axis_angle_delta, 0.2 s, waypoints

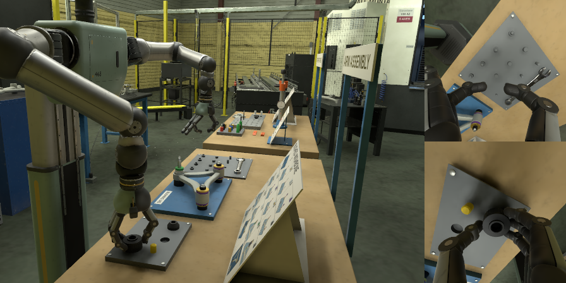R 440 -370 32, -1 0 -100, -81 -59 1, 44, tips 0 -29 144, 23 24 145, 0 32 147, -23 22 145. L 372 413 149, -1 0 -100, 72 70 -1, 27, tips 0 23 129, 23 -101 131, 0 -21 130, -23 -102 129. Base. Camera 857 -1073 499, -28 93 -24, 96 29 3

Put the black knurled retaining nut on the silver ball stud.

right position: -0.1 0.4 2.1; rotation: 0.05 0.00 1.00 0.8; gripper: 2.9; thumb: 0.0 1.4 -0.3; index: 0.0 -0.5 -0.1; middle: 0.0 -1.5 -0.3; ring: 0.0 -0.2 0.0
left position: 0.0 0.0 0.0; gripper: 2.7; thumb: 0.0 -0.1 0.0; index: 0.0 -0.3 -0.2; middle: 0.0 0.0 0.0; ring: 0.0 0.1 0.1
base: 0.0 0.0 0.0
